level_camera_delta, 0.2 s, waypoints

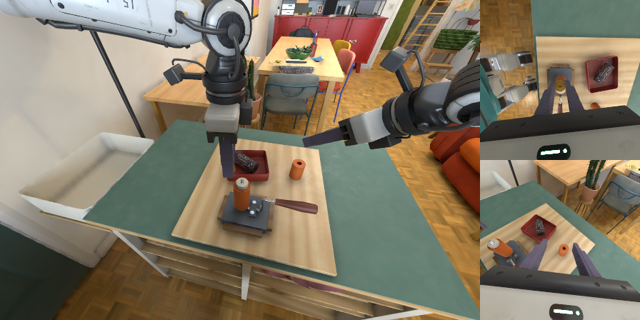R 203 264 358, -30 71 63, 90 0 44, 66. L -25 289 280, -1 100 0, 6 0 100, 26. Base. Camera 504, 0 69 72, 100 0 0

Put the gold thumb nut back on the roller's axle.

R499500500 L524507496500499499490 B500500500
